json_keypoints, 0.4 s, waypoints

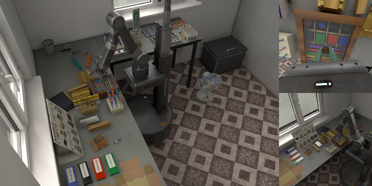R 392 -28 85, 0 0 -100, 16 -99 0, 22. Base. Camera 735 1463 1514, -28 -63 -72, -90 43 -2
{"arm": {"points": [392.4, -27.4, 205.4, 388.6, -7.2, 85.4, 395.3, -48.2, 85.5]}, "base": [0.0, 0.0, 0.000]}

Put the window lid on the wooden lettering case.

{"arm": {"points": [390.7, -27.7, 212.8, 389.1, -17.2, 92.9, 392.0, -37.0, 92.8]}, "base": [0.0, 0.1, 0.000]}
